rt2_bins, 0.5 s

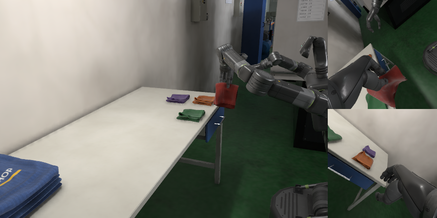R 495 -310 953, 31 1 -95, 95 0 31, 44, tips 15 18 124, 21 77 125, 4 77 125, -13 77 121, -28 79 109. L 552 72 1007, 0 9 -100, -1 100 9, 5, tips 15 -31 125, 21 -52 126, 4 -50 127, -13 -48 122, -28 -49 109. Base. Camera 255 1593 1405, 40 -85 -33, -91 -41 -3

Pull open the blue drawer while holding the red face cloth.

0 129 128 128 128 128 128 137 128 128 128 128 128 128 128 128 128 128 128 128 128 128 128 129 128 128 128 128 128 254 128 128 128 128 128 128 128 128 128 128 128 128 128 128 128 129 128 128
